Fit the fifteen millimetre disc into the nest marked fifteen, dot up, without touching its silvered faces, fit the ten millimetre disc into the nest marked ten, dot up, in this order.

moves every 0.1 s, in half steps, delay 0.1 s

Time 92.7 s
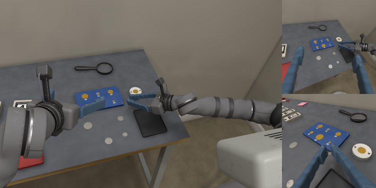C547 R502698425419543539544500590009e640661383 L468629362515556581599495485124e412642260

R411522543503502505500
R425522537503500505500
R447524527503500505500
R465522519503500505500
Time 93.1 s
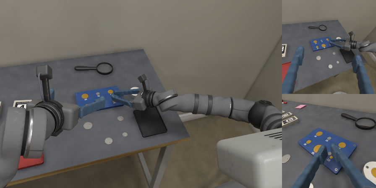C547 R487702432418540540544500590009e622663386 L468629362515556581599495485124e412642260

R483518510503502505500
R492512506
R498508501
hold
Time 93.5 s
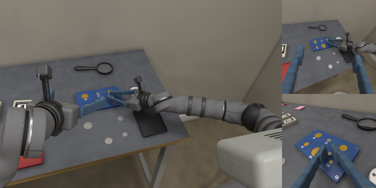C547 R483705434417538541544500590009e617666385 L468629362515556581599495485124e412642260

hold
R500500500
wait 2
R502504499
R505506497
R507510498
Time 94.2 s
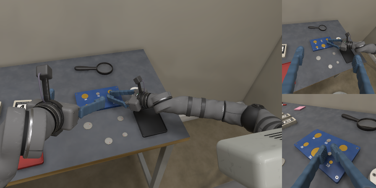C547 R483705434417538541544500590009e616667384 L468629362515556581599495485124e412642260

R507512498
R505510497
R502508499500500500507
hold
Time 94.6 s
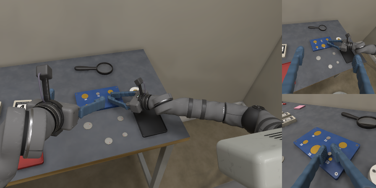C547 R484707434417538541544500590009e617668383 L468629362515556581599495485124e412642260

hold
hold
hold
hold
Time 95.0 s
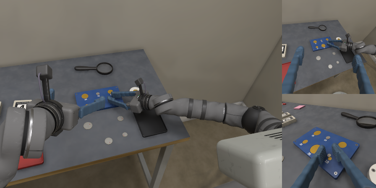C547 R484707434417538541545500590016e617668383 L468629362515556581599495485124e412642260

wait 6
R498500499
R496498499
R491498502
R486498504500500500484
R486498506
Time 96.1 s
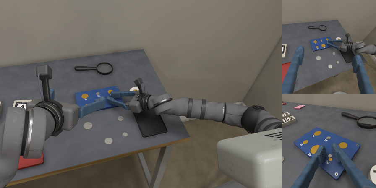C547 R484707434417538541544500590016e617668383 L468629362515556581599495485124e412642260

R488500505
hold
hold
hold
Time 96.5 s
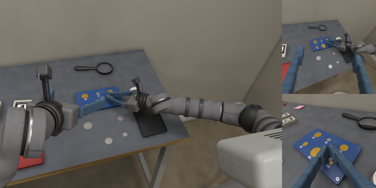C547 R482707435417538541544500590000e615667384 L468629362515556581599495485124e412642260

hold
R502502501
hold
R504502499
R507502498
R509502496
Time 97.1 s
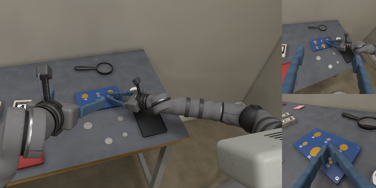C547 R482707435417538541544500590000e615668384 L468629362515556581599495485124e412642260

R512502495
R510500494e512510493
R507500496
R505500497
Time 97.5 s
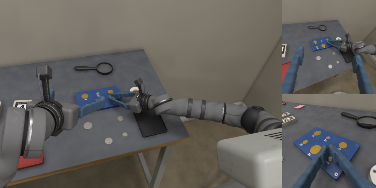C547 R484707434417538541545500590000e617668383 L468629362515556581599495485124e412642260

hold
R502500499
hold
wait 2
R500496500500500500530
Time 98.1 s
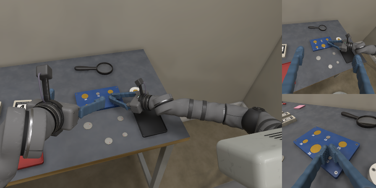C547 R485707434417538541545500590000e618669383 L468629362515556581599495485124e412642260

R498486501499500498500
R498472501497500495500
R500454500494500490500
R505442495490500483540
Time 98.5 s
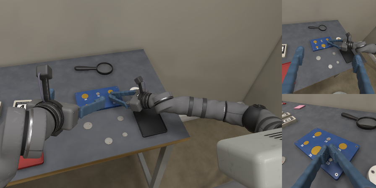C547 R484704434418539541545500590006e618667384 L468629362515556581599495485124e412642260

R515436485488500476540
R524438475484498468520
R535442464481498464500
R542444460480500459500
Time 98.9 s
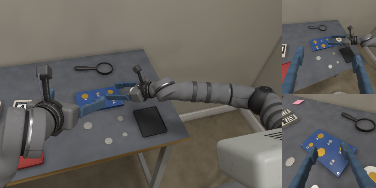C547 R487693431424554538544500590060e618651391 L468629362515556581599495485124e412642260

R544448456480500459500
R541452458482500462500
R533462466484498468500
R522474473488498476500
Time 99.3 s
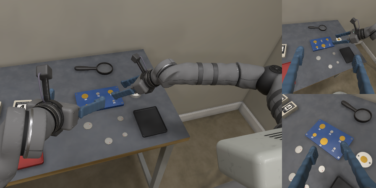C547 R494684424439573531545500589060e617631395 L468629362515556581599495485124e412642260

R513486485
hold
hold
hold
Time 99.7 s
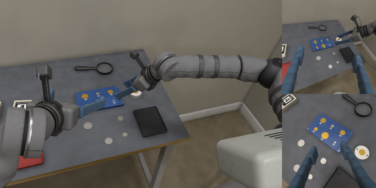C547 R497682421445579528544500590060e616624396 L468629362515556581599495485124e412642260

hold
hold
hold
hold
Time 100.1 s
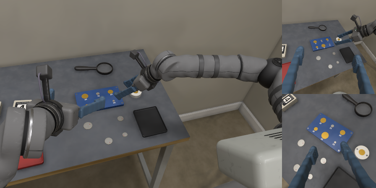C547 R497682421445579527544500590060e616624396 L468629362515556581599495485124e412642260

hold
hold
hold
hold
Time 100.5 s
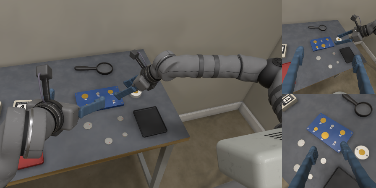C547 R497682421445579527544500590060e616624396 L468629362515556581599495485124e412642260

done
